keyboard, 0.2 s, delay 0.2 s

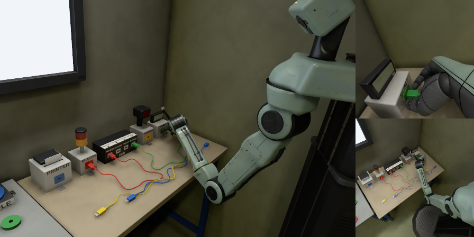R -5 617 1249, -54 69 49, 67 0 74, 13, tips 19 33 149, 20 79 150, 8 52 85, -13 49 79. Base. Camera 666, 4 40 92, 99 -10 0

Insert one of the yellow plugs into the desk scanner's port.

> d13 r17 s10 i1 q1 l2 x1 middle 0 0 1
